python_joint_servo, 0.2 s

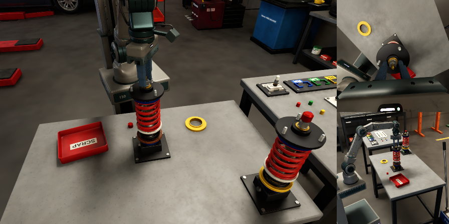R joints -3 25 -17 70 7 87 121, 597 -75 300, -1 0 -100, 72 -70 -1, 31. Torso joints 372. Base. Camera 1134 -256 618, -71 34 -62, 43 90 0
arm.servo_j([-0.056, 0.443, -0.303, 1.214, 0.126, 1.515, 2.115])
arm.gripper.move(0.031)
torso.move(0.372)
base.move(0.000, 0.000, 0.000)

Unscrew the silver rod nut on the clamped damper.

arm.servo_j([-0.072, 0.438, -0.327, 1.221, 0.137, 1.507, 2.238])
arm.gripper.move(0.000)
